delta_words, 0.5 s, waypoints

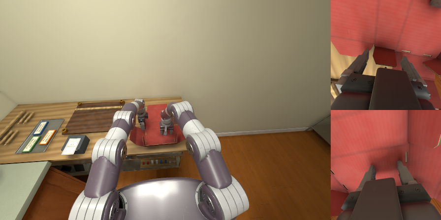R 7 827 512, 0 100 0, 99 0 10, 64. L -176 795 579, -1 100 1, 10 1 -99, 94. Base. Camera 842, 0 74 67, 100 0 0

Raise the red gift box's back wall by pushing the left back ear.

R right 1 down 13 near 1 tipaway 0 open 1 L right 1 down 1 tipaway 0 open 1 B500500500
